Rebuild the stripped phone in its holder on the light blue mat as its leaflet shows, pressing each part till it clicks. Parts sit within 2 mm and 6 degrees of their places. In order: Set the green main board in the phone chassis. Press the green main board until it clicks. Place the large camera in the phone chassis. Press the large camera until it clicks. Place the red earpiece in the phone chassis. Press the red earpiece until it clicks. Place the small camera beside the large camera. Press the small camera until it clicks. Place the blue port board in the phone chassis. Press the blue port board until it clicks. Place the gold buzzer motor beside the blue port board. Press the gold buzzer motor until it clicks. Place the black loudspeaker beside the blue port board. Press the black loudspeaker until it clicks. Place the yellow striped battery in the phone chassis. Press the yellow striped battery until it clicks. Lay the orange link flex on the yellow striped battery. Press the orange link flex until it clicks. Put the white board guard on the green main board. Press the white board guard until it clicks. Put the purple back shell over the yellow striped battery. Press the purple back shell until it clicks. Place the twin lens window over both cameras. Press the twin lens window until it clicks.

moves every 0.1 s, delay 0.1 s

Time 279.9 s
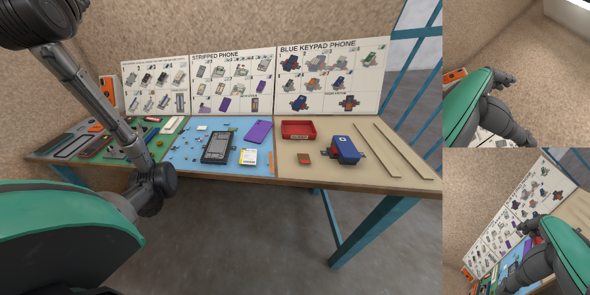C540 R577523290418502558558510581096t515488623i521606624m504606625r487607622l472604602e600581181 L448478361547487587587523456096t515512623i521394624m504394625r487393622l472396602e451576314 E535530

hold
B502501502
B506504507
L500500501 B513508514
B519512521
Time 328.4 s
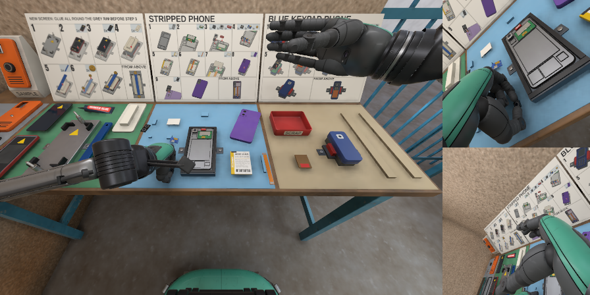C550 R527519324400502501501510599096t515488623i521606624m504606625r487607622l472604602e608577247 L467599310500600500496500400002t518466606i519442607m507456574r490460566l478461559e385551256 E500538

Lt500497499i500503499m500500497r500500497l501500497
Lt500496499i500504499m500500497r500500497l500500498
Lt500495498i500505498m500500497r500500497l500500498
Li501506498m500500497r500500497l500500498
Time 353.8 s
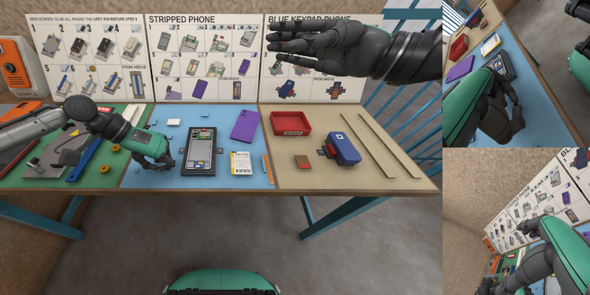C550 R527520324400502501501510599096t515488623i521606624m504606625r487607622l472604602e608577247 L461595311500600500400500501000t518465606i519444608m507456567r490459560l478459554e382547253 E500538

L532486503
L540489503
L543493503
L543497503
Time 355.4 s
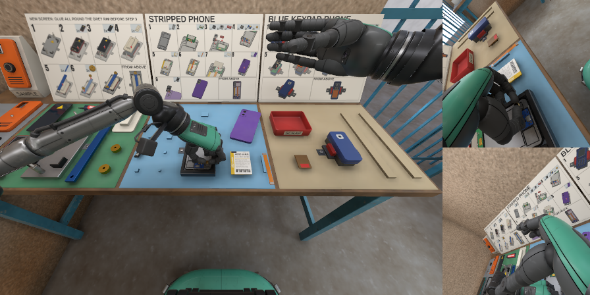C550 R527520324400502501501510599096t515488623i521606624m504606625r487607622l472604602e608577247 L493593314500600500400500501000t517465606i519444608m507456566r490458558l479459553e399554273 E500538

L500504500
L500504499
hold
L500501500
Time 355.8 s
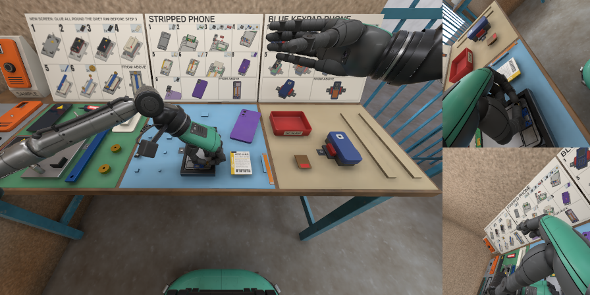C550 R527520324400502501501510599096t515488623i521606624m504606625r487607622l472604602e608577247 L493594314500600500400500501000t517465606i519444608m507456567r490458558l479459553e399555273 E500538

L500501500
hold
hold
L500500500r500500501
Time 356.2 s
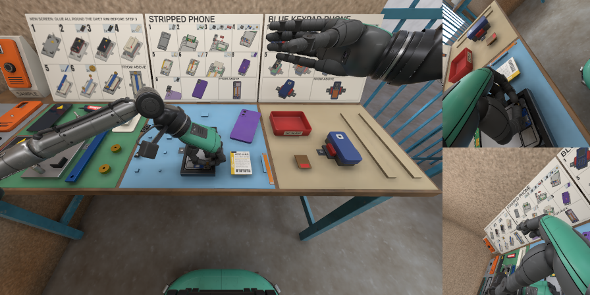C550 R527520324400502501501510599096t515488623i521606624m504606625r487607622l472604602e608577247 L493595314500600500400500501000t517465606i519444608m507456567r490458558l479459553e399555273 E500538

Lt500499500i500501500r500500501
Lt500501500i500499500r500500499
L500499500t500502500i500498500r500500499
L500497500t500503500i500497500
L500495499t500504500i499495500m500500501r500500501l500500501
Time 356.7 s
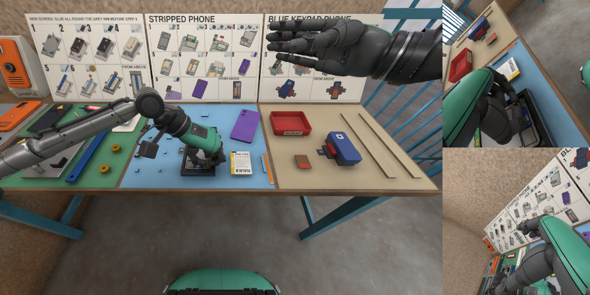C550 R527520324400502501501510599096t515488623i521606624m504606625r487607622l472604602e608577247 L493595314500600500400500501001t517466606i519444608m507456567r490458558l479459553e399555273 E500538

L500494499t500502500i499495500m500500504r500500502l500501503
L500495500m500500505l500501504
L500496500m500500505r500500502l500501504
L500498500m500500502r500500502l500501503
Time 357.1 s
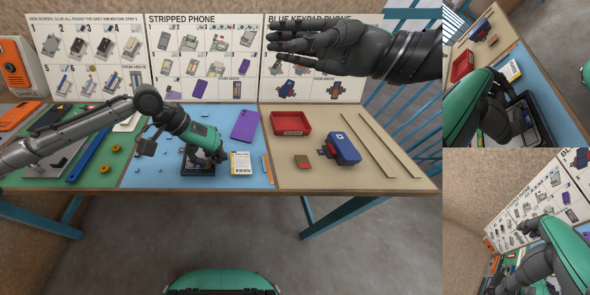C550 R527520324400502501501510599096t515488623i521606624m504606625r487607622l472604602e608577247 L493593314500600500400500501007t517469606i518438608m507456570r490458560l479460556e399554273 E500538

Lm500500502l500500502
Lr500500502
Lt500498500i500503500m500500502r500502504l501500501
L500500501t500496500i500505500
L500500502t500496500i501505500
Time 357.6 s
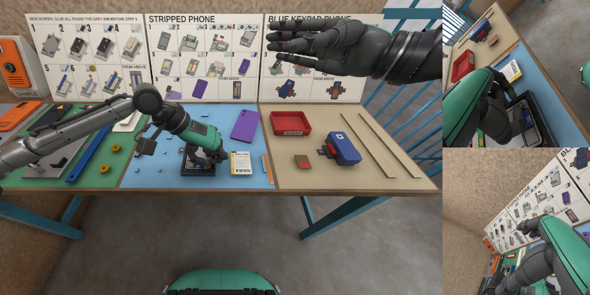C550 R527520324400502501501510599096t515488623i521606624m504606625r487607622l472604602e608577247 L493592314500600500400500501006t517468606i518438608m507456574r490459564l478461559e399554273 E500538

Lt500497500i501505500
Lt500498500i501505500
Lt500498500i500505500
L499500500t500498501i500504500
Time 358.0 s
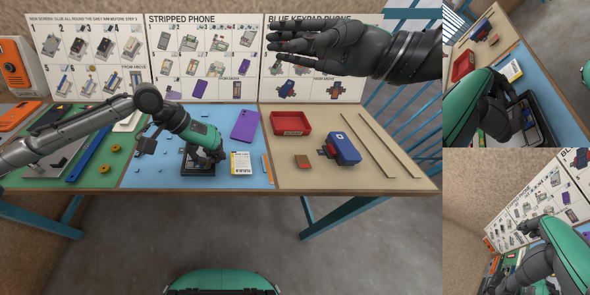C550 R527520324400502501501510599096t515488623i521606624m504606625r487607622l472604602e608577247 L493592314500600500400500501000t517464606i519445608m507456574r490460566l479461559e399554273 E500538

L499503500t500497500
L500506500t500497500
L500508500t500496500
L500508499t500495500
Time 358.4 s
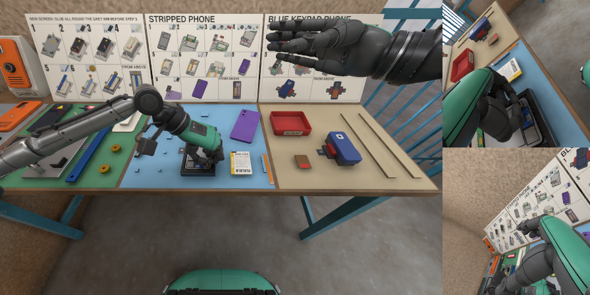C550 R527520324400502501501510599096t515488623i521606624m504606625r487607622l472604602e608577247 L493594314500600500400500501000t517461607i519448608m507456574r490460566l479461559e399554273 E500538

L500510499t500499499i500502499m500500499
L500512499t501497498i501505498m500500497r500499498l500499498
L500511500t501495497i501506497r500500497l500500497
Lm500500497r500500497l501500497
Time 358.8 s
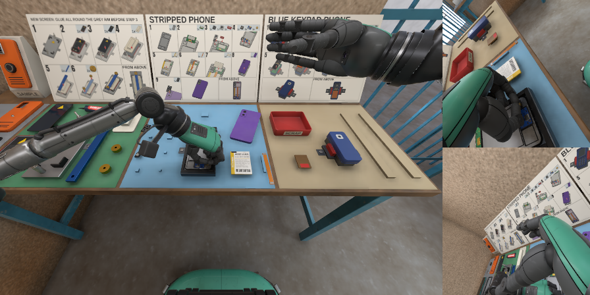C550 R527520324400502501501510599096t515488623i521606624m504606625r487607622l472604602e608577247 L493595315501600501400501501000t517461605i519449606m507456573r490460565l479461559e399555273 E500538

L499504499m500500497r500500497l501500497
L499498499m500500497r500500497
L499493499
L499489499m500500497r500500497l500500498
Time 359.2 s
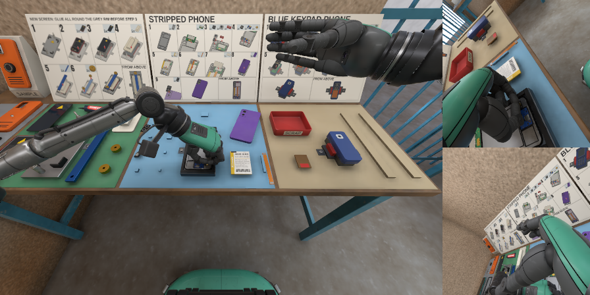C550 R527520324400502501501510599096t515488623i521606624m504606625r487607622l472604602e608577247 L493595314500600500400500501000t517460605i519449606m507456569r490460561l479461555e399555273 E500538

L500491499m500500497l500500498
L500496500m500500497r500499497l500500498
Lm500500497l500499498
Lr499499498
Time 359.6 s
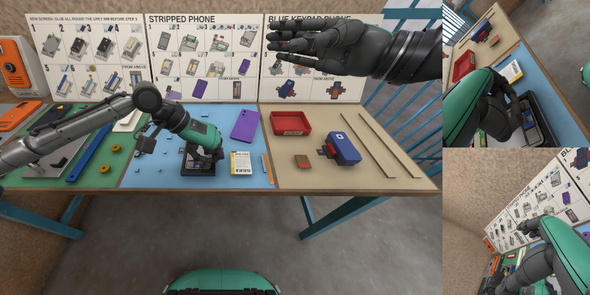C550 R527519324400502501501510599096t515488623i521606624m504606625r487607622l472604602e608577247 L493592314500600500400500501000t517460605i519450607m507456566r491460558l479460553e399554273 E500538

L500499500
L497494500t501499499i500500499m499500501r500500501l500500501
L493489501t501506501i499491501m500502504r500501503l500501503
L484486503499494499500t500512502i498485501m500501507r500501507l500501507
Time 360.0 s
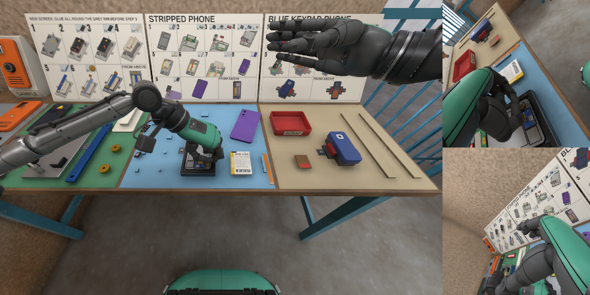C550 R527520324400502501501510599096t515488623i521606624m504606625r487607622l472604602e608577247 L493591314500600500400500501000t517460605i519449607m507456564r490459557l479460552e399554273 E500538

L474486505498487498500t500512502i498486501
L463488506497478497500m499499506r500500504e471486472
L457491507497472496500t500503499r500500502l500500502e467483464
L456495508497469496500r500500502e470484461
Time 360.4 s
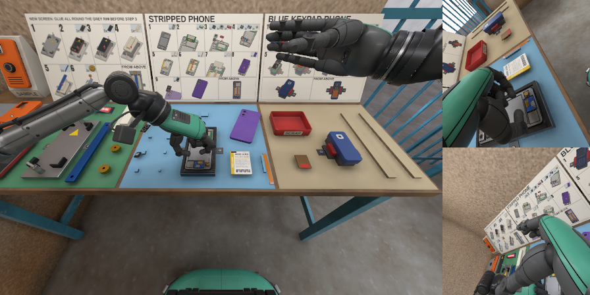C550 R527520324400502501501510599096t515488623i521606624m504606625r487607622l472604602e608577247 L483585316502600498401502484012t517472607i517434608m506457572r490460564l478461558e391550267 E500538

L457498508496468496500l501500501e474483461
L459499508496467496500
L459502507496467496500
L459503508496468496500
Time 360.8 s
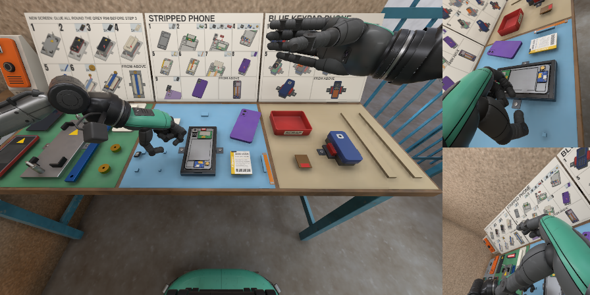C550 R527519324400502501501510599096t515488623i521606624m504606625r487607622l472604602e608576247 L465584320510599496419506442013t518473606i517433608m506457574r490460566l479461560e380542250 E500538

L459506508496468496500
L459510508496468496500
L461515507497470496500
L468519507498478497500
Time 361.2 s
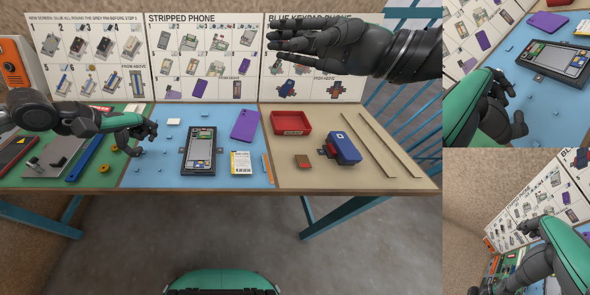C550 R527519324400502501501510599096t515488623i521606624m504606625r487607622l472604602e608576247 L448586323518598497454506412013t518473606i517433608m506457574r490460566l479461560e375536237 E500538

L477522505498486498500
L488519503
L495514502500498500500
L500508500
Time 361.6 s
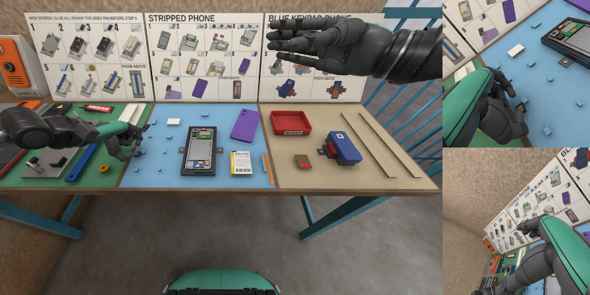C550 R527519324400502501501510599096t515488623i521606624m504606625r487607622l472604602e608576247 L438595325522598499475504403013t518473606i517433608m506457574r490460566l479461560e374534233 E500538

hold
hold
hold
L500502500
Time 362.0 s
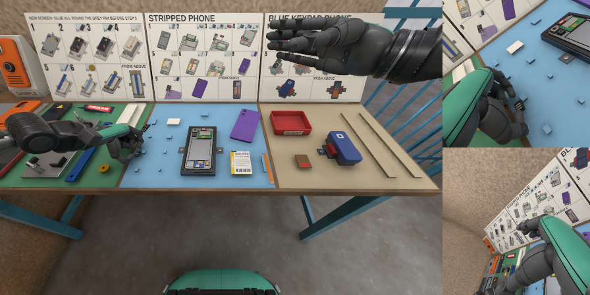C550 R527519324400502501501510599096t515488623i521606624m504606625r487607622l472604602e608576247 L438596325522598499475505403013t518473606i517433608m506457574r490460566l479461560e374534233 E500538

L500504500
L501504500
L501504500
hold
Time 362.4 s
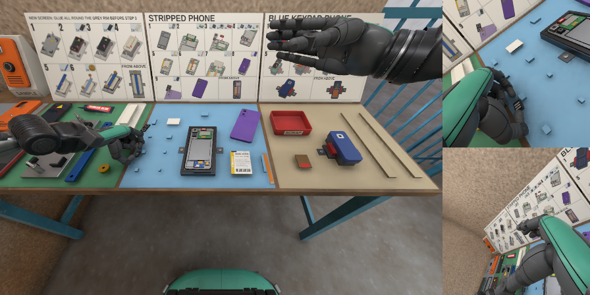C550 R527519324400502501501510599096t515488623i521606624m504606625r487607622l472604602e608576247 L439598325522598499475505403013t518473606i517433608m506457574r490460566l479461560e374535234 E500538

L500502500
hold
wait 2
Lt500495500i501505500
hold
